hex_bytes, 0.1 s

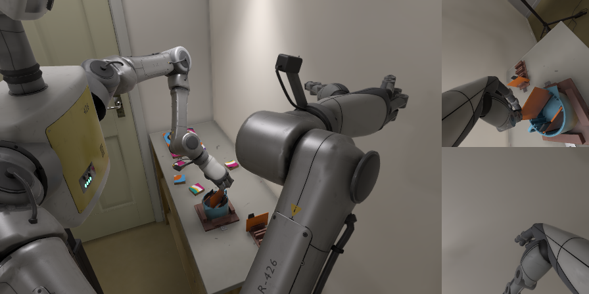R 209 183 452, 21 8 98, 98 -2 -21, 104, tips 9 -10 133, 25 112 135, 7 113 135, -11 113 131. L -17 771 869, 22 90 38, -75 -9 65, 0, tips 18 -45 133, 23 -59 133, 4 -57 131, -12 -67 131. Camera 917, -1 56 83, 100 2 0

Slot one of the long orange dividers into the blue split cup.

8008008008008008000008008008008008008008008008008008008008227F7846800800800FFF800800800800800800800800800800800800
